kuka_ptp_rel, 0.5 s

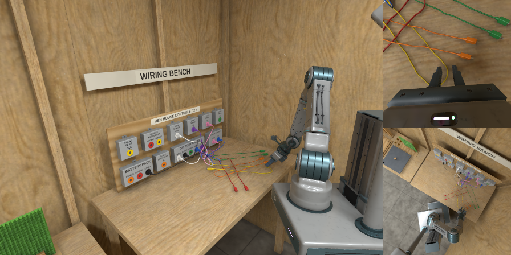R joints 113 33 16 137 111 22 -169, 106 -419 32, 43 -38 -82, -66 -75 0, 26. Torso joints 520. Base. Camera 445 765 658, 9 -95 -31, -100 -8 -5

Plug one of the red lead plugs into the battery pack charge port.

PTP_REL {A1 -5.29, A2 1.38, A3 -5.84, A4 -0.29, A5 1.76, A6 3.29, A7 -1.17}
SET_torso({t1 0.8})
